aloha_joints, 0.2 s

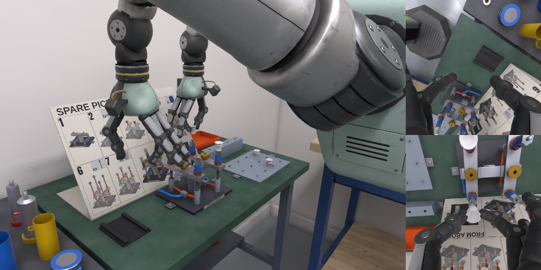R joints 117 10 -114 90 -70 27 78, 544 -19 189, 0 1 -100, -2 100 1, 14, tips 0 -17 144, 23 77 145, 0 15 146, -23 79 145. L joints 140 51 -129 128 -74 24 6, 423 272 223, 1 0 -100, 90 44 1, 50, tips 0 35 145, 23 -99 133, 0 -33 147, -23 -96 135. Torso joints 760. Base. Camera -47 613 463, 62 -71 -33, -75 -66 2
[2.447, 0.895, -2.246, 2.239, -1.298, 0.417, 0.106, 0.39, 0.000, 0.035, 0.145, 0.023, -0.099, 0.133, 0.000, -0.033, 0.147, -0.023, -0.096, 0.135, 2.047, 0.167, -1.996, 1.568, -1.214, 0.467, 1.366, 0.11, 0.000, -0.017, 0.144, 0.023, 0.077, 0.145, 0.000, 0.015, 0.146, -0.023, 0.079, 0.145, 0.760, 0.000, 0.000, 0.000]

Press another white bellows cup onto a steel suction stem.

[2.448, 0.896, -2.246, 2.240, -1.299, 0.417, 0.105, 0.40, 0.000, 0.035, 0.145, 0.023, -0.104, 0.128, 0.000, -0.033, 0.147, -0.023, -0.100, 0.132, 2.035, 0.179, -1.996, 1.572, -1.202, 0.458, 1.364, 0.00, 0.000, 0.005, 0.133, 0.023, 0.078, 0.145, 0.000, -0.020, 0.126, -0.023, 0.079, 0.145, 0.760, 0.000, 0.000, 0.000]
